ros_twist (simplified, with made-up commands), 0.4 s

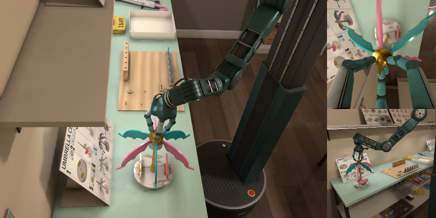R 601 216 283, 19 8 -98, -58 81 -5, 29, tips 0 -24 153, 20 12 152, -19 11 152. Base. Camera 881 903 1183, -27 -63 -72, -94 32 7

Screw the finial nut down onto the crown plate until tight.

twist: {linear: {x: 0.003, y: -0.002, z: 0.001}, angular: {x: -0.01, y: 0.02, z: 1.79}}
gripper: {position: 0.033}
thumb: {thumb_x: 0.000, thumb_y: 0.000, thumb_z: 0.000}
index: {index_x: 0.002, index_y: 0.003, index_z: 0.000}
middle: {middle_x: -0.006, middle_y: 0.004, middle_z: 0.000}
cmd_vel: {linear: {x: 0.000, y: 0.000}, angular: {z: 0.000}}
